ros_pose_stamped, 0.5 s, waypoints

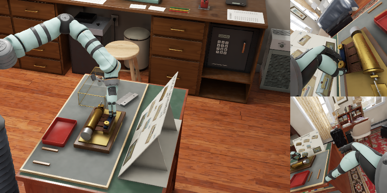R 411 -135 1014, -5 91 -41, 99 1 -11, 81, tips 13 -10 103, 18 89 104, 3 90 105. L 489 464 901, 0 1 -100, -75 66 0, 28, tips 13 -19 104, 18 -60 105, 3 -59 106. Base. Camera 1328 -485 1894, -46 67 -58, 81 59 4
right_pose: {position: {x: 0.4111, y: -0.1348, z: 1.0135}, orientation: {x: -0.611, y: -0.577, z: -0.348, w: 0.416}}
right_gripper: {position: 0.0806}
right_thumb: {thumb_x: 0.0126, thumb_y: -0.0103, thumb_z: 0.1033}
right_index: {index_x: 0.0178, index_y: 0.0890, index_z: 0.1043}
right_middle: {middle_x: 0.0034, middle_y: 0.0896, middle_z: 0.1053}
left_pose: {position: {x: 0.4890, y: 0.4643, z: 0.9011}, orientation: {x: -0.410, y: 0.912, z: 0.003, w: 0.001}}
left_gripper: {position: 0.0277}
left_thumb: {thumb_x: 0.0129, thumb_y: -0.0192, thumb_z: 0.1041}
left_index: {index_x: 0.0181, index_y: -0.0596, index_z: 0.1049}
left_middle: {middle_x: 0.0034, middle_y: -0.0592, middle_z: 0.1057}
base: {forward: 0.0000, left: 0.0000, turn_left: 0.000}

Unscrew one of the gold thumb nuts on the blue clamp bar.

right_pose: {position: {x: 0.4121, y: -0.1350, z: 1.0129}, orientation: {x: -0.611, y: -0.577, z: -0.348, w: 0.416}}
left_pose: {position: {x: 0.4905, y: 0.4639, z: 0.8992}, orientation: {x: -0.031, y: 1.000, z: 0.001, w: 0.001}}
left_gripper: {position: 0.0274}
left_thumb: {thumb_x: 0.0130, thumb_y: -0.0190, thumb_z: 0.1041}
left_index: {index_x: 0.0181, index_y: -0.0597, index_z: 0.1049}
left_middle: {middle_x: 0.0035, middle_y: -0.0588, middle_z: 0.1057}
base: {forward: -0.0001, left: 0.0000, turn_left: 0.000}
